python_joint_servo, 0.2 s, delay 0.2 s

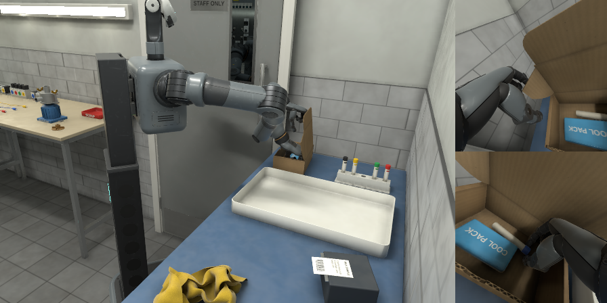R joints 76 48 -106 101 39 -72 136, 611 -141 19, 10 8 -99, 73 -68 2, 10, tips 16 28 124, 25 66 125, 6 44 75, -13 40 67. L joints 59 33 -61 82 34 -48 56, 721 -2 143, 16 -19 -97, -95 25 -21, 33, tips 17 -13 124, 27 -80 125, 6 -44 75, -13 -40 66. Torso joints 707. Base. Camera -191 -1267 639, 36 85 -38, 92 -38 2
right.servo_j([1.322, 0.829, -1.842, 1.760, 0.683, -1.249, 2.380])
right.gripper.move(0.010)
right.move_thumb(0.016, 0.028, 0.124)
right.move_index(0.025, 0.066, 0.125)
right.move_middle(0.006, 0.044, 0.075)
right.move_ring(-0.013, 0.040, 0.067)
left.servo_j([1.024, 0.580, -1.069, 1.431, 0.593, -0.843, 0.978])
left.gripper.move(0.033)
left.move_thumb(0.017, -0.013, 0.124)
left.move_index(0.027, -0.080, 0.125)
left.move_middle(0.006, -0.044, 0.075)
left.move_ring(-0.013, -0.040, 0.066)
torso.move(0.707)
base.move(0.000, 0.000, 0.000)

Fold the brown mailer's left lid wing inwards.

right.servo_j([1.310, 0.827, -1.847, 1.746, 0.674, -1.236, 2.391])
right.gripper.move(0.016)
right.move_thumb(0.020, 0.022, 0.125)
right.move_index(0.025, 0.065, 0.125)
right.move_middle(0.006, 0.043, 0.074)
right.move_ring(-0.013, 0.041, 0.067)
left.servo_j([0.977, 0.641, -1.058, 1.561, 0.616, -0.825, 0.941])
left.gripper.move(0.031)
left.move_thumb(0.016, -0.013, 0.124)
left.move_index(0.026, -0.075, 0.124)
left.move_ring(-0.013, -0.040, 0.067)
